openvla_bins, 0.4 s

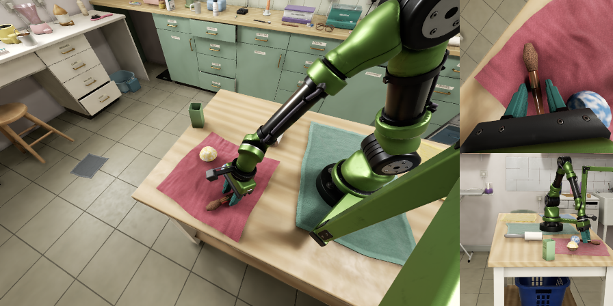R 2 140 543, -25 69 68, -48 -70 53, 37. Camera 539, 0 -60 -80

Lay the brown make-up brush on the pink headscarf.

128 125 123 130 129 127 101
